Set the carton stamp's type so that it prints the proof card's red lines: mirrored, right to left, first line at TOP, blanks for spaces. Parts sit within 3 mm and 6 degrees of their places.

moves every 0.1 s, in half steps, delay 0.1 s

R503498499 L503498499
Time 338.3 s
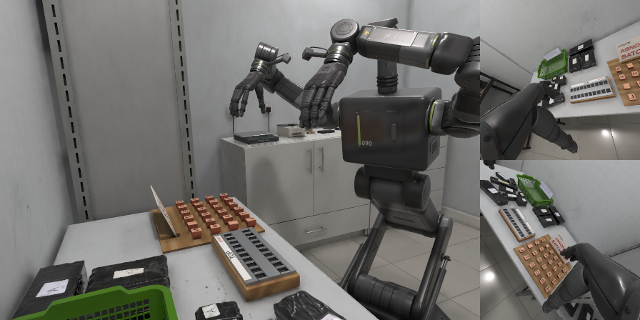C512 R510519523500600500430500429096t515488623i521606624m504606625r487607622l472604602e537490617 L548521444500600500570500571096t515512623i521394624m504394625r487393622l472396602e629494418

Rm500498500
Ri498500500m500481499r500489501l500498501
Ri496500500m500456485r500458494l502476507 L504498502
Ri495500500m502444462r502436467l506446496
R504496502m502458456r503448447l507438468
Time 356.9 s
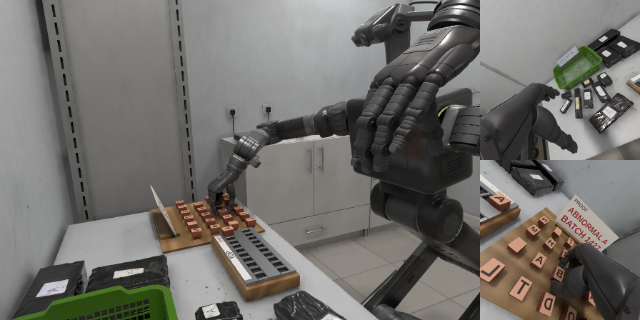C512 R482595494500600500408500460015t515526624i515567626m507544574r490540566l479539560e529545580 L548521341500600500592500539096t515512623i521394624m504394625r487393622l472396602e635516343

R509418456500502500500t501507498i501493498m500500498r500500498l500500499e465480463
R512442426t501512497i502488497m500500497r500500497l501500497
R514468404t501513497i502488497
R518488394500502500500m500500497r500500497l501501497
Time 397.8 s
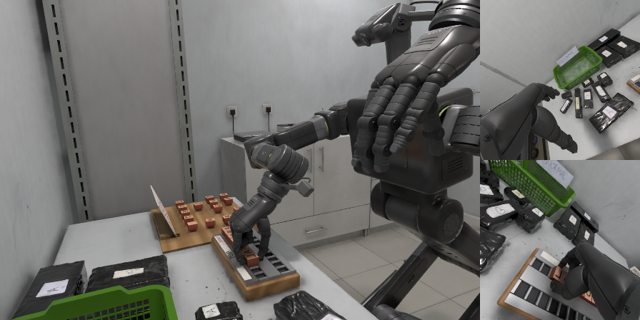C512 R503591409500600500407500464016t515525624i515567626m507545563r490543556l478542551e516548498 L548520341500600500592500539096t515512623i521394624m504394625r487393622l472396602e635516343

R500476504i500507500m500499506r500499502e496482498
R498458508m500498507r500498506l501498505
R487456524i500501500m500499507r500499504l501499504
R475468543m500500506r500498504l501499506
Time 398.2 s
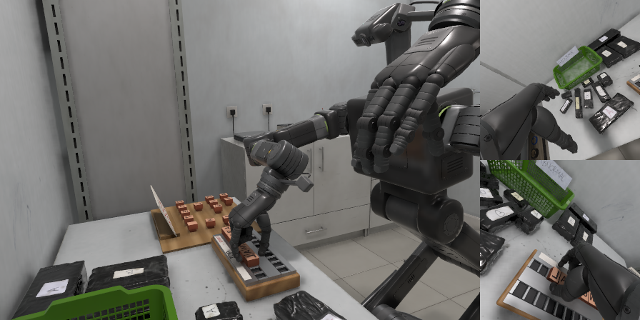C512 R503587409500600500407500463023t515521624i515574625m507543568r490542558l478541552e515545498 L548521341500600500592500539096t515512623i521394624m504394625r487393622l472396602e635516343

R459484565r500499505
R448496583l501499504
R442502593500502500500l500500502e482498588
R442498595r500500502l500500501
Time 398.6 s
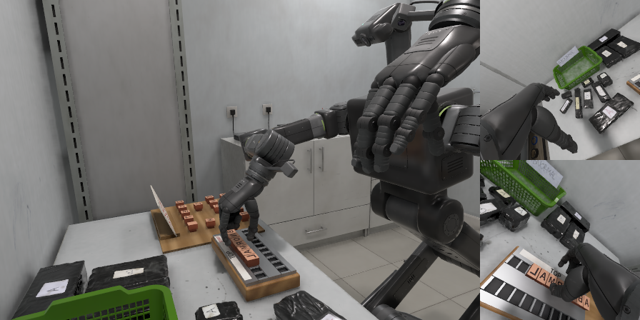C512 R495584420500600500407500464024t515520624i515574625m507543573r490540564l479539558e511544509 L548521341500600500592500539096t515512623i521394624m504394625r487393622l472396602e635516343

R442496593
R442498593m500500501
R442498593
R440498595e504492582
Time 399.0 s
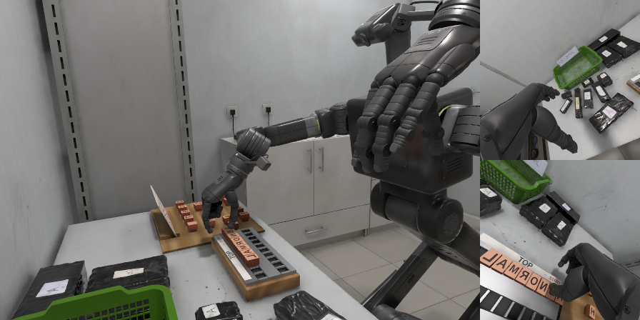C512 R483584438500600500407500464024t515520624i515574625m507543574r490540566l478539559e509544527 L548520341500600500592500539096t515512623i521394624m504394625r487393622l472396602e635516343

R442498593e508490580
R442498593e512490574
R442500593e516494570
R442504591
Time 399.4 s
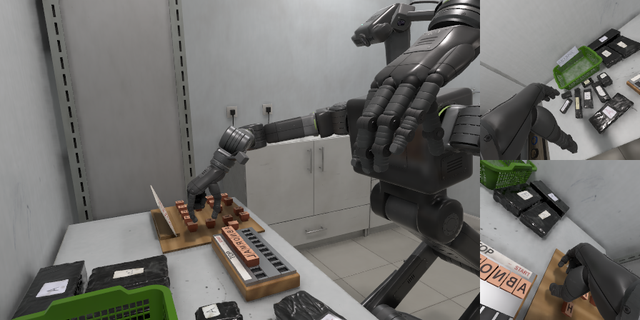C512 R471584456500600500407500464024t515520624i515574625m507543574r490540566l478539559e511543543 L548520341500600500592500539096t515512623i521394624m504394625r487393622l472396602e635516343

R452522577
R465536557
R481532532
hold
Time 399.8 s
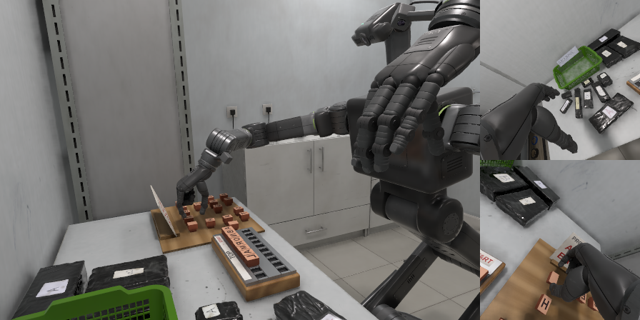C512 R462588471500600500407500464024t515520624i515574626m507543574r490540566l478539559e514544554 L548520341500600500592500539096t515512623i521394624m504394625r487393622l472396602e635516343

R502502502
hold
hold
hold
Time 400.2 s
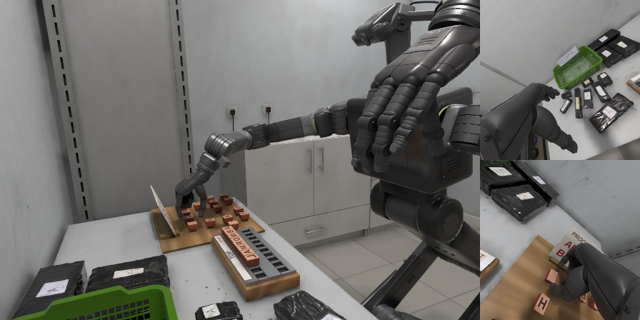C512 R461590472500600500407500464024t515520624i515574625m507543574r490540566l478539559e515544555 L548521341500600500592500539096t515512623i521394624m504394625r487393622l472396602e635515343

R500516500t500502500i500497500
R500534500t500504500i500496500m500500499r500500499
R502538500t500502500i500498500m499500500r500501500
R502526502t500504500i500494500
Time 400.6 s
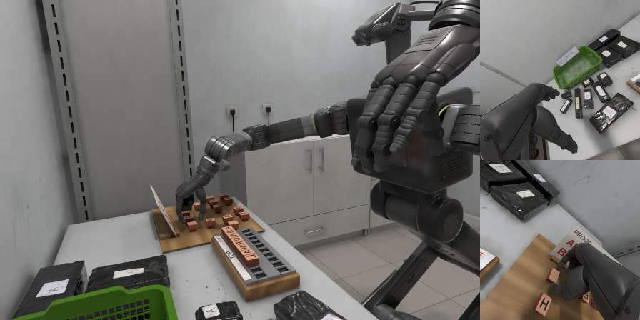C512 R460593472500600500407500464021t515522624i515572626m507543574r490540566l478539559e515546554 L548520341500600500592500539096t515512623i521394624m504394625r487393622l472396602e635515343

R500512502t500504500
R500500502i500494500
R502470500t500504500i500495500
R506440496t500501500i500497499e492472498
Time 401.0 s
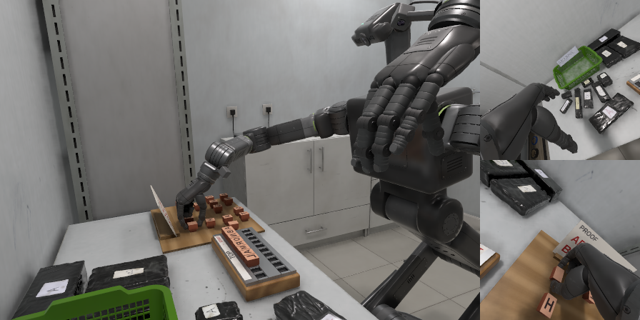C512 R460597472500600500407500464015t515526624i515567626m506543574r490541566l478539559e515548554 L548520341500600500592500539096t515512623i521394624m504394625r487393622l472396602e635515343

R514418480t500506499i501492498m500500499r500500498l501500499e486464488
R527420461t501511497i502488496m501500497r500500497l501500497e483468472
R543442433t501513496i502488496e479480450
R558468411t501514496i501487496m500500497r500500497e480492432
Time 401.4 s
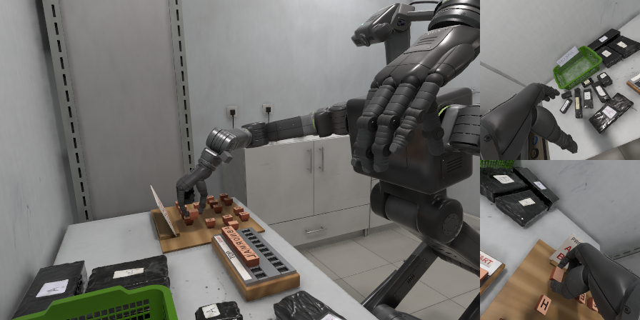C512 R463584468500600500407500464013t515526624i515565625m506543573r490541565l479539558e513542552 L548520341500600500592500539096t515512623i521394624m504394625r487393622l472396602e635516343

R564488401i501488497m500500497r500500497l500500498e482500420
R566494399m500500497l501500498e486502414
R564498401t501513497m500500497r500500497l500501498e490504410
R564498401500498500500i502487496m500500497l500501498e494504406
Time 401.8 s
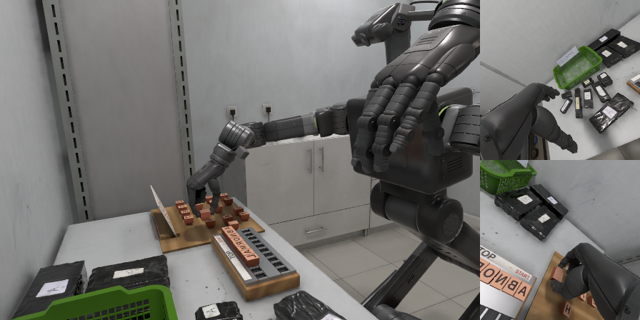C512 R475580450500600500407500464012t515527624i515565625m507543569r490540561l479540555e510541538 L548520341500600500592500539096t515512623i521394624m504394625r487393622l472396602e635516343

R564498401e498502402
R566498401m500500497r500501497l500501498e504500400
R566498401e510500398
R564496401e518498396
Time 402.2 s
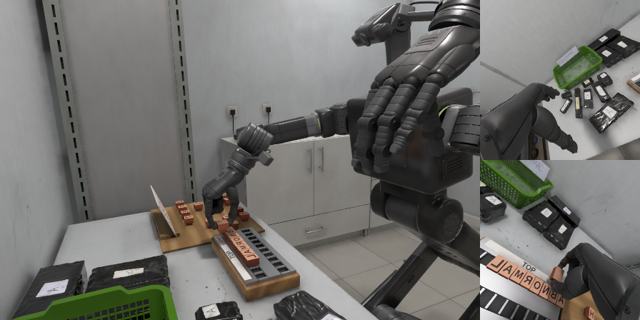C512 R488580430500600500407500464012t515527624i515564625m507543566r490541559l479541553e509541519 L548521341500600500592500539096t515512623i521394624m504394625r487393622l472396602e635516343

R564498401m500501498r500501499l500501498e524496397
R562498403
R554502421
R539504443m500501499r499501499
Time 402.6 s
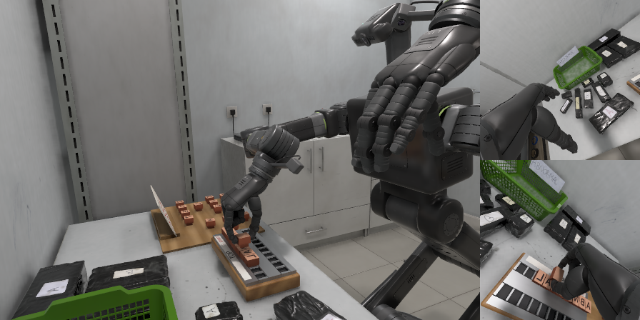C512 R500580410500600500407500464013t515527624i515564625m507544563r490542557l478542551e514541498 L548521341500600500592500539096t515512623i521394624m504394625r487393622l472396602e635516343

R521504470
R508502490
hold
hold
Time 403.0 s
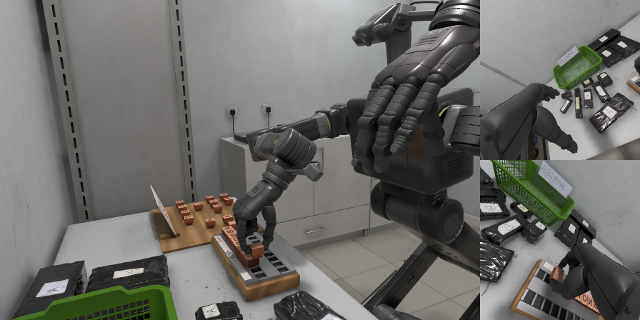C512 R506581402500600500407500464013t515527624i515564625m507545562r490543556l478542551e518541490 L548521341500600500592500539096t515512623i521394624m504394625r487393622l472396602e635516343

hold
hold
R500514504
R498530506500498500500
R498536506
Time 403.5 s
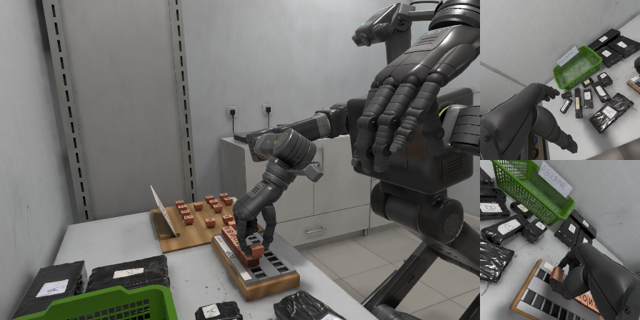C512 R506582402500600500407500464013t515527624i515564625m507545562r489543556l478542551e518542491 L548520341500600500592500539096t515512623i521394624m504394625r487393622l472396602e635516343

R498532506t501510498i502491498
R500526504t500503499i500497499
R502520504t500499500i500501500
R502512502t500499500i500501500
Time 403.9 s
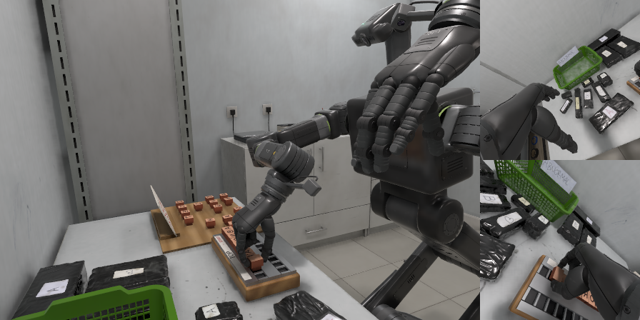C512 R505589403500600500407500463014t515526624i515565625m507545562r489543556l478542551e518546492 L548521341500600500592500539096t515512623i521394624m504394625r487393622l472396602e635516343

Rt500498500i500502500
Rt500498500i500502500
R500492504t500495500i500507500m500499502r500499501l500499501e498490500
R500476504i500508500m500499506r501497503l501497503
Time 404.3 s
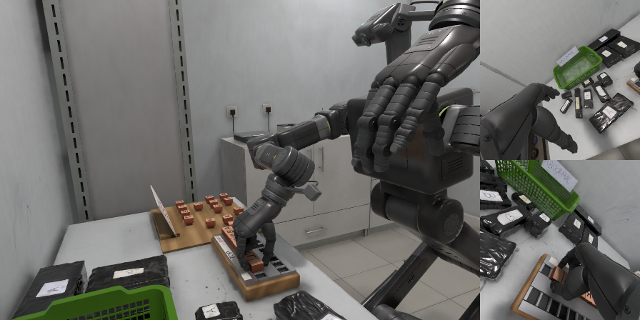C512 R505591403500600500407500463017t515524624i515567625m507545562r489543556l478542551e518547492 L548520341500600500592500539096t515512623i521394624m504394625r487393622l472396602e635516343

R500458508t500497500i500506500r500498506l500499504
R495458530i500501500m500500506r500499504l501498504
R487468554498502500500m500500506r500500503l501499505
R478484586r500500502l501499504
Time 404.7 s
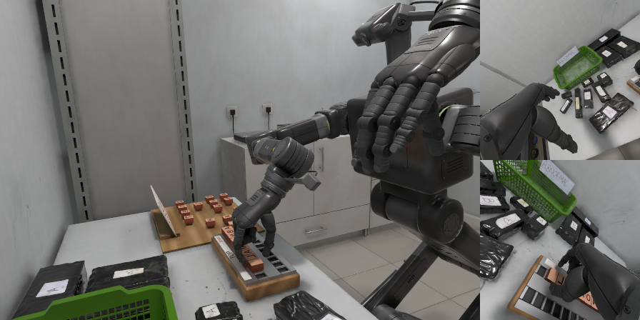C512 R505585405500600500407500463024t515520624i515574625m507544568r490540561l478540554e517543493 L548521341500600500592500539096t515512623i521394624m504394625r487393622l472396602e635516343

R474496607500504500500m500500504r500500502l500500504e470502597
R469500619r500500502l500500502e474500609
R469500619500504500500r500500502e482500612
R469498619500504498500r500500502e492502612
